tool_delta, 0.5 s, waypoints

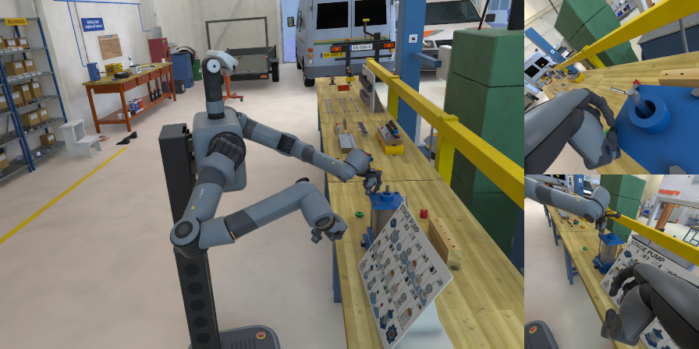R 145 651 1033, -22 91 35, 83 -1 55, 11, tips 17 28 107, 26 65 108, 6 44 75, -13 40 67. L 407 711 1446, 5 100 6, -63 8 -78, 1, tips 17 -33 107, 25 -57 109, 6 -44 75, -13 -41 66. Base. Camera 933, -3 38 92, 100 7 0

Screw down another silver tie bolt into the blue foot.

R500500500500500500501t501500500i500500500m500500500r500500500 L504498501500507594499t500497499i500503498m500500497r500500497 B500500500
